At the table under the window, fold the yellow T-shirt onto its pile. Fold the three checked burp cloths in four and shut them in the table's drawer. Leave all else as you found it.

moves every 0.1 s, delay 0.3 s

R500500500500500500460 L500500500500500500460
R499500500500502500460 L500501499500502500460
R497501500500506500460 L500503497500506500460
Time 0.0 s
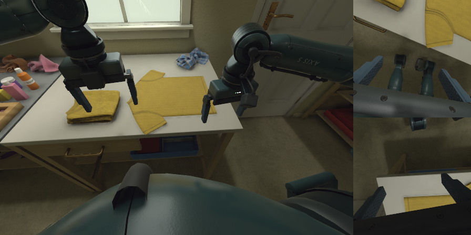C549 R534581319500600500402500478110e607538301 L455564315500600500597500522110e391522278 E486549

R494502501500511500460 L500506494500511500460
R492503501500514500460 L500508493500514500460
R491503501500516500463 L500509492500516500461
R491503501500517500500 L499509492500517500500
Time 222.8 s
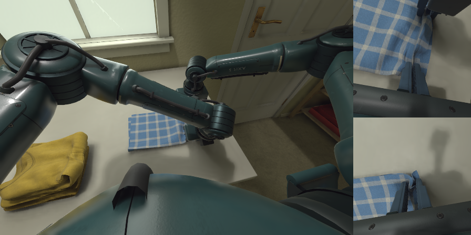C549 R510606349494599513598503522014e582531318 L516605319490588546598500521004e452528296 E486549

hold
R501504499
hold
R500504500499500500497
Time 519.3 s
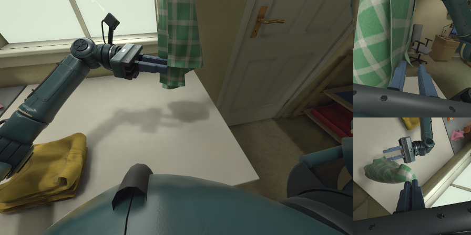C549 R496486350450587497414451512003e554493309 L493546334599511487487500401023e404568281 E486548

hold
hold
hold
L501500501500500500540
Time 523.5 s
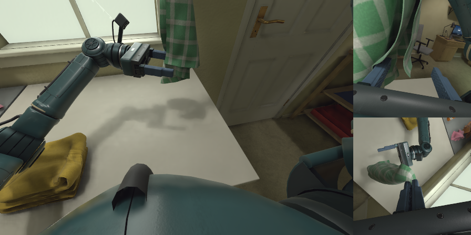C549 R496486350450587497414451512003e554493309 L498546339599511487487500401079e409568284 E486548

Le499497501
hold
hold
hold
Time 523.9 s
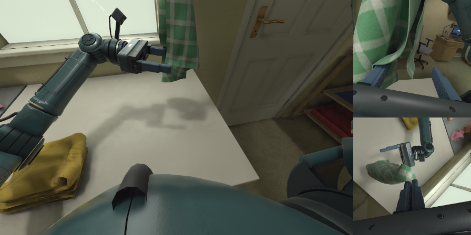C549 R496486350450587497414451512003e554493309 L496544340599511487487500401079e409566285 E486548

hold
hold
hold
L500500500500501500493
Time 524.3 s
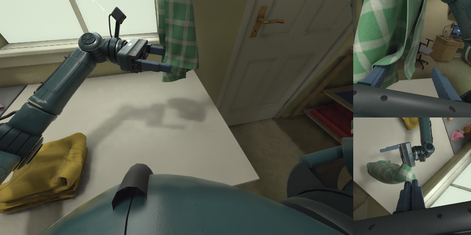C549 R496486350450587497414451512003e554493309 L496544340599511487487500401079e409566285 E486548

hold
L500500500500500500493
L500500499500500500493
L500500500500500500493
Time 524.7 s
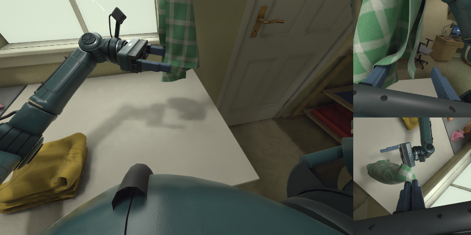C549 R496486350450587497414451512003e554493309 L496544340598511486486500401073e409566285 E486548

L500500500500500500493
L500500500500500500493
L500500500500500500493
L500500500500500500493
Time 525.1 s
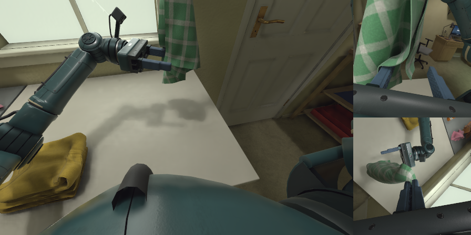C549 R496486350450587497414451512003e554493309 L496544340598511486486500401059e409566285 E486548

L500500500500500500493
L500500500500500500493
L500500500500500500493
L500500500500500500493
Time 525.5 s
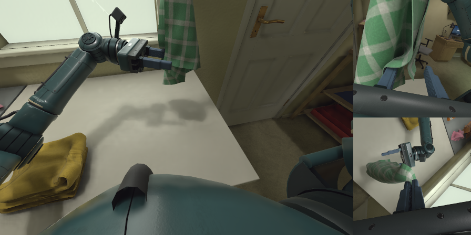C549 R496486350450587497414451512003e554493309 L496544340598511486486500401045e409566285 E486548

L500500500500500500493
L500500500500500500493
L500500500500500500493
L500500500500500500493
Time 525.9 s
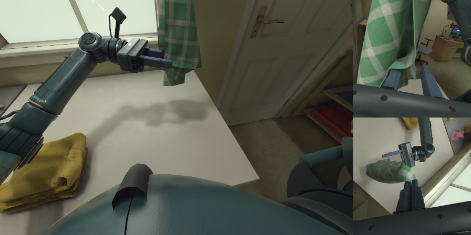C549 R496486350450587497414451512003e554493309 L496544340598511486486500401031e409566285 E486548

L500500500500500500493
L500500500500500500493
L500500500500500500493
hold
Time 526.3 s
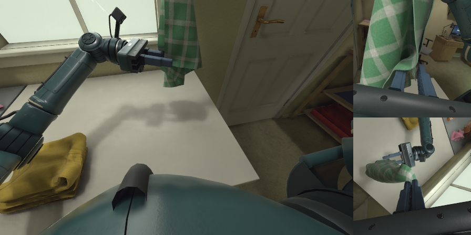C549 R496486350450587497414451512003e554493309 L496544340598511486486500401017e409566285 E486548

L500500500500500500497
hold
L500500500500500500497
hold
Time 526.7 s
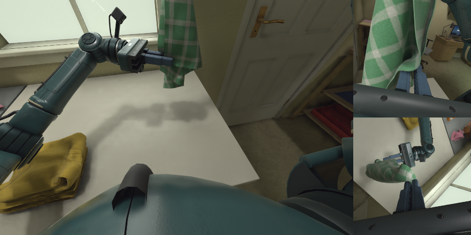C549 R496486350450587497414451512003e554493309 L496544340598511486486500401004e409566285 E486548

hold
hold
hold
hold
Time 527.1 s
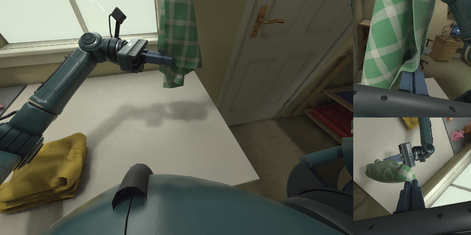C549 R496486350450587497414451512003e554493309 L496544340598511486486500401002e409566285 E486548

hold
hold
hold
hold
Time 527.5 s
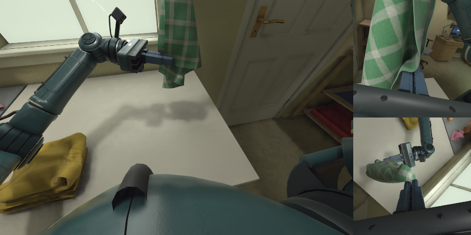C549 R496486350450587497414451512003e554493309 L496544340598511486486500401002e409566285 E486548

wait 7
R501501501500503500500 L493498499500499503500
R501502503500507500500 L484497499501499507500
R502503505500511500500 L475495500501498511500
R502504506499513500500 L471494500501498514500e479473497
R503504508500513501500 L471493500502497515500
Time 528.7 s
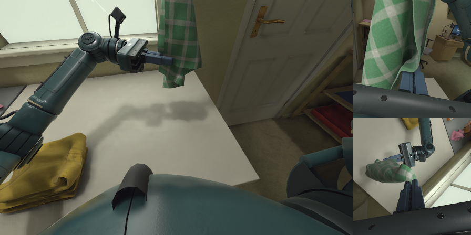C549 R496486350450587498414451514003e555493309 L495544340598512487487500401002e408565285 E486548

R502504508500513500500 L474492501503496515500
R503505508500512500500 L477492503504494514500
R502505508501511500500 L478491504505493513500
R503506509501511500500 L479491504506492512500
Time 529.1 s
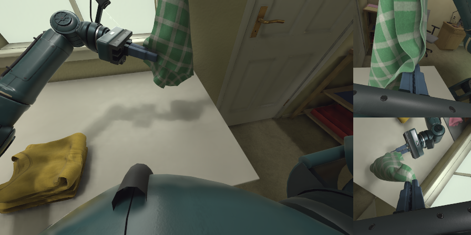C549 R497488353450587507418451529003e559495310 L484542340595530491490500400002e400555284 E486548

R503506509501511500500 L480490504506492512500
R503506509500511500500 L481490504506492512500
R503506510500511499500 L482490504505492513500
R503506510501511499500 L482490504505492513500
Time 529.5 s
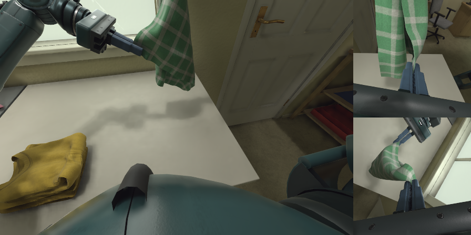C549 R498490356452587516424450542003e562496310 L475538341588548502499506400002e394547281 E486548

R502506510501511500500 L483489505506492512500
R502507511501511500500 L484489506506492512500
R502508511501511500500 L484489507505493513500
R502507511500511500500 L484488508505492513500
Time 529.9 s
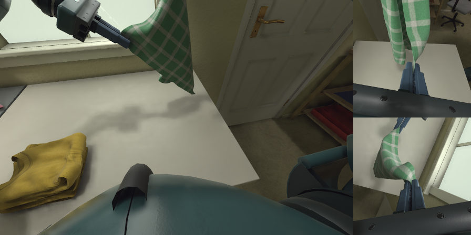C549 R499493360457587524431451553003e564497311 L467534343576563517509515402002e390538279 E486548

R503507511500511500500 L485487509506492513500
R502508511501511499500 L486487509505493513500e504476499
R502509512502511499500 L485486511503493514500
R502509512501511499500 L485486512503493514500
